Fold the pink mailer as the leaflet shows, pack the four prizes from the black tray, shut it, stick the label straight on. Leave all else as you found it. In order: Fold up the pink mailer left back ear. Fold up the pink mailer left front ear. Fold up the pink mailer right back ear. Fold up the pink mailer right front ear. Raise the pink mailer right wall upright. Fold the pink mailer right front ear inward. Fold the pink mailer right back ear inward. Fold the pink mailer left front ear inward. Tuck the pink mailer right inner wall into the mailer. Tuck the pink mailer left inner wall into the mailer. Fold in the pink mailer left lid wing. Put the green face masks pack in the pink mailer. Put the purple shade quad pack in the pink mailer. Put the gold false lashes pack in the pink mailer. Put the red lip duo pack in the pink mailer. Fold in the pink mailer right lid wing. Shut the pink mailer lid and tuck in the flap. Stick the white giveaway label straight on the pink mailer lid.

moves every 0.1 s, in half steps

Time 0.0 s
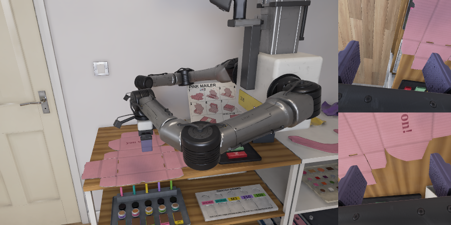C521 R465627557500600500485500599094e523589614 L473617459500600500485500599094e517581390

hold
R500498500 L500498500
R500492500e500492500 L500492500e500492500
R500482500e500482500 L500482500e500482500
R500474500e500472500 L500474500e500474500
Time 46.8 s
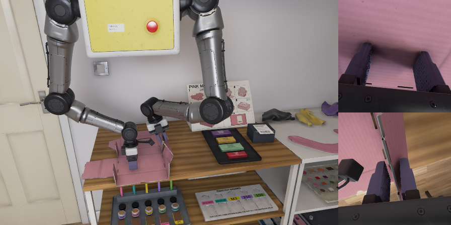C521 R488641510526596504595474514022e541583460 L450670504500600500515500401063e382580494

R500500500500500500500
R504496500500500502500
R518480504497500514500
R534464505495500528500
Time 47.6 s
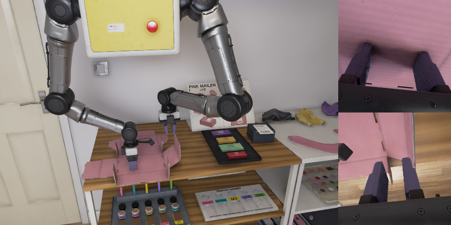C521 R497631510501600501598499519024e557577456 L450670504500600500515500401063e382580494

R499504448502464500500
R501506450502464498500
R501506450502466496500
R501506448502464496500
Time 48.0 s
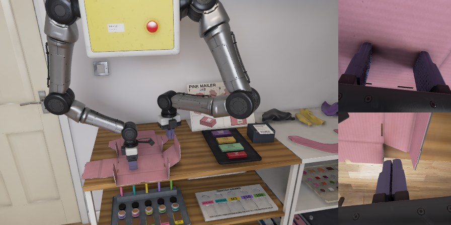C521 R496632499502600503590497543000e563574453 L450670504500600500515500401063e382580494

R499506448502464498500
R501506450502464498500e526488500
R501506450502466498500
R500506452502466498500
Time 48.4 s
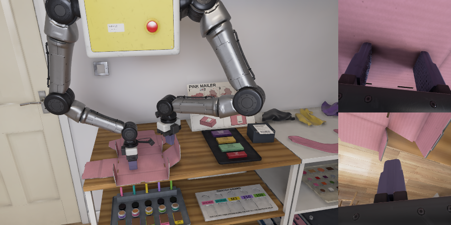C521 R496634488502600505576495565000e568572452 L450670504500600500515500401063e382580494

R499506450502464498500
R501506450504464498500
R501506450502466498500
R501508450502466498500
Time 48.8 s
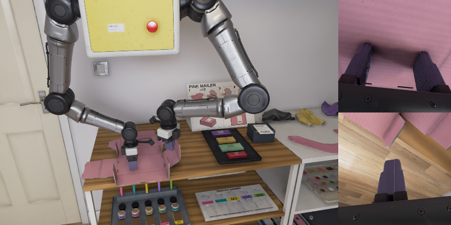C521 R496635478502600508556493582000e571570451 L450670504500600500515500401063e382580494

R498516454502464498500
R500528460502464498500
R500540476502466498500
R501546488502466498500
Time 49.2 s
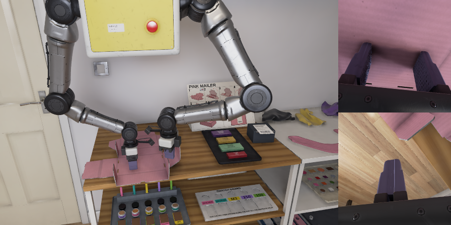C521 R496639470501600510536491593000e572570452 L450670504500600500515500401063e382580494

R500550498504466498500
R500550498504464498500
R500550502502464498500e491516533
R500552502502464496500e489516535
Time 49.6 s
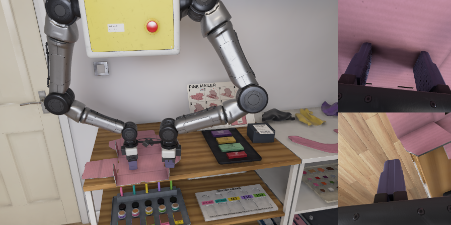C521 R495651469499599512507488599000e570572458 L450670504500600500515500401063e382580494

R502552502502466496500
R500548498502468498500
R500530500500480500500
R502510500500492500500
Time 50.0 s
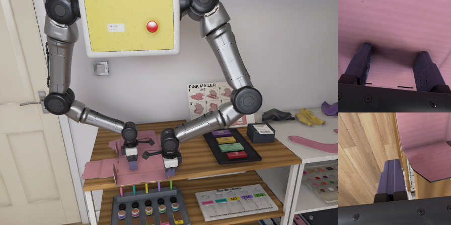C521 R495661469498599514485486598000e568575463 L450670504500600500515500401063e382580494

hold
hold
R495496516
R489490533498502500500
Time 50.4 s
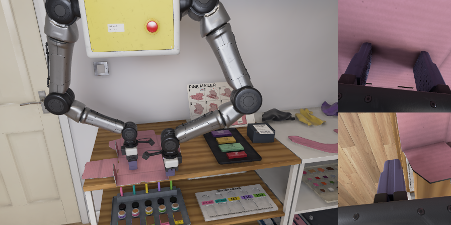C521 R495660470498599514485486598000e568575463 L450670504500600500515500401063e382580495

R490476543492500499500
R494460544484500497500
R493458558478500496500
R490462567472502495500
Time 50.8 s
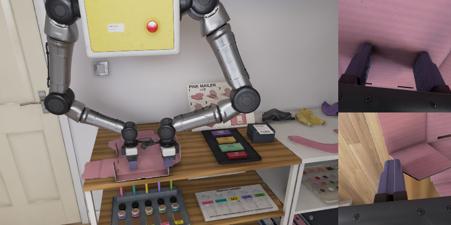C521 R493654478500600503485497599000e568576470 L450670504500600500515500401063e382580495

R487470573470500495500
R487480575472500495500
R490494571472500495500
R492506566472500495500
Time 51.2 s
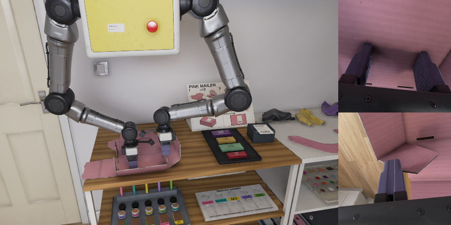C521 R491649492503598481485519597000e565578482 L450670504500600500515500401063e382580494

R493514560474500496500
R493520552478500496500
R497522538486500499500
R497514530
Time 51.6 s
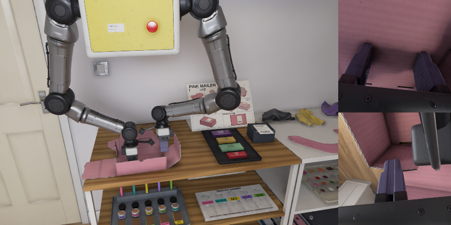C521 R489652503505594466485534593000e559580491 L450670504500600500515500401063e382580494

R497482536504502500500
R491452553508502501500
R489460575510500501500
R486484591510500501500
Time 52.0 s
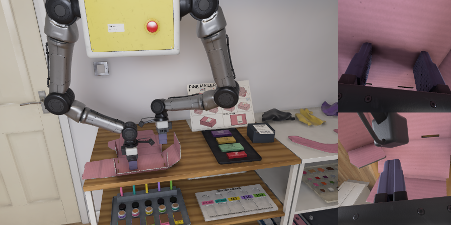C521 R488646514504595470486530594000e558579497 L450670504500600500515500401063e382580494

R485500599510500501500
R485502599510500501500
R485504599510500501500
R485506597510500501500
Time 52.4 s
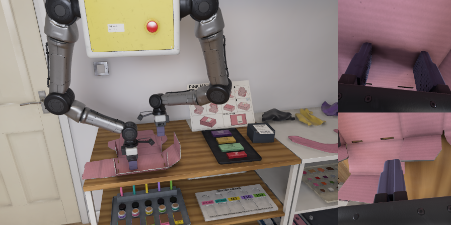C521 R484646535504597477486523596000e552578508 L450670504500600500515500401063e382580494

R485516595510500503500
R488532583510500503500
R493562552510500501500
R498578518508500501500
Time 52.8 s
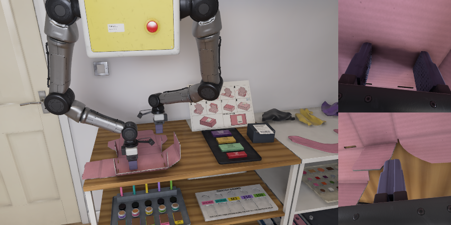C521 R482653552502599484486516598000e543577516 L450670504500600500515500401063e382580494

R503554486506500501500
R507514470
R508480461510500501500
R509464449516500503500
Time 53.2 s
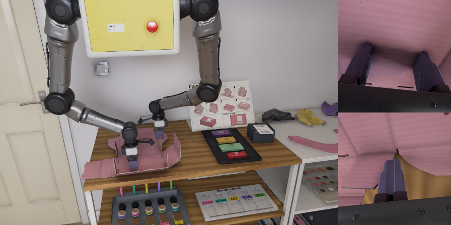C521 R482658549502599489485511598000e544578513 L450670504500600500515500401063e382580494

R512460437522500504500
R512464431526500504500
R511472425528498505500
R511482423528500505500
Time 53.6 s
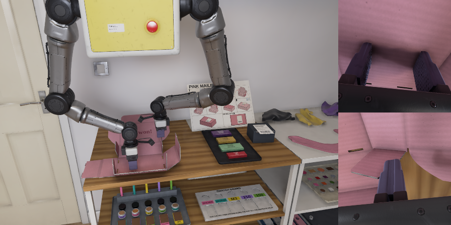C521 R484650537499600509485491598000e556579501 L450670504500600500514500401063e382580494

R511496425526500504500
R512508431526500504500
R512516439524500504500
R511522447522500502500
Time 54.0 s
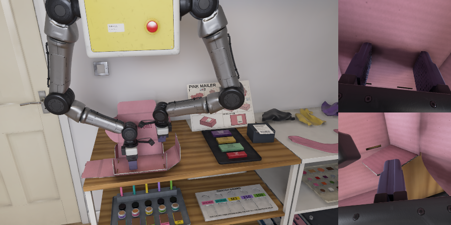C521 R486649523495596528486472595000e562579488 L450670504500600500514500401063e382580495

R510524461514500501500
R509522471
R506518482
R505516488 L498508502500498500495
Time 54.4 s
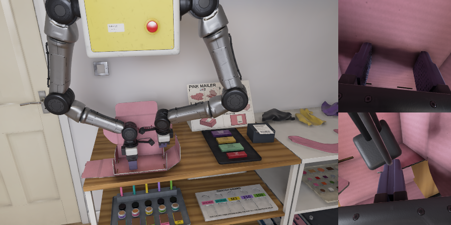C521 R487653517495594534486465593000e563579482 L450670504500600500514500401063e382580495

L498476502
L498438502
L498410502
L494406497
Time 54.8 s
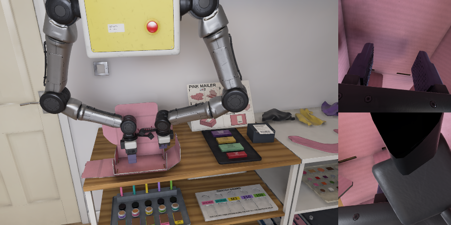C521 R487653516495594534486466593000e563579482 L450659504500600500515500401058e376578495

L484416482
L469430465
L453456446e446476477
L440478434
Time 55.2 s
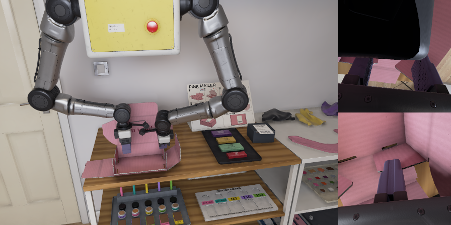C521 R487653516495594534486466593000e563579482 L444645498500600500515500401058e366573492

L436492430
L440494432
L464498459
L485500485
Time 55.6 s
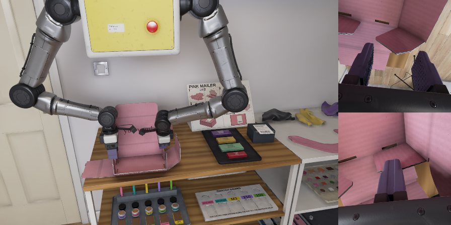C521 R487653516495594534486466593000e563579482 L432643485500600500515500401058e356568484

hold
L500500502
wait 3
L502502502
hold
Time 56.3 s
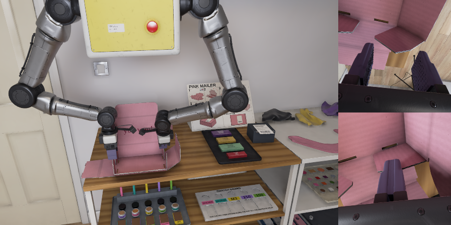C521 R487653516495594534486466593000e563579482 L432643485500600500515500401058e356568484

hold
L500500500
hold
L497506506500502500500
L495520516500506500500
L492528521500506500500
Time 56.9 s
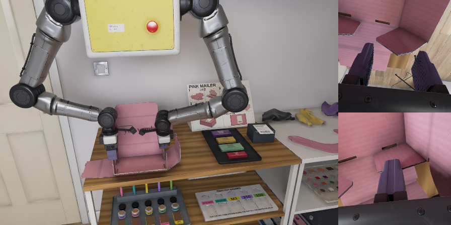C521 R487653516495594534486466593000e563579482 L432644486500600500514500401058e356568485

L494524522
L496516524
L497510534
L494510542
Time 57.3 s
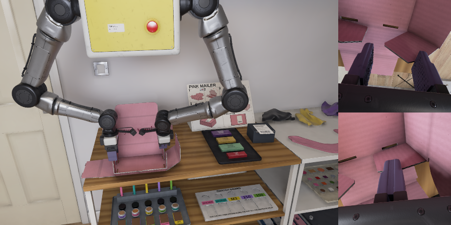C521 R487653516495594534486466593000e563579482 L431648492500600499512499401058e357568488

L494514544
L494518540
L495522538
L495522532504500500491
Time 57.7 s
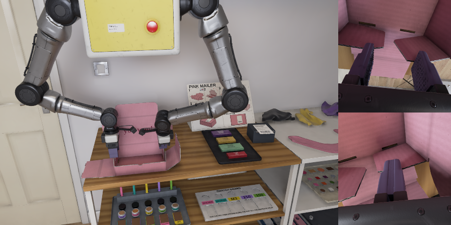C521 R487653516495594534486466593000e563579482 L430650500501600499512499401057e357568493

L496520526
L497516516508500503486
L497514508516500503500
R502498502496506504540e503498508 L498510504516500503500
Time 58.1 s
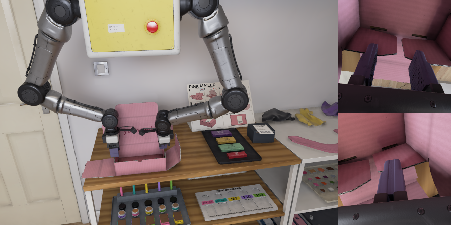C521 R487653516495594534486466593000e563579482 L430653504500600504512504401044e358569493

R500480502487516509540 L498506502510500501500
R500464498481524512540
R499456494479528514540
R500456496480528516540
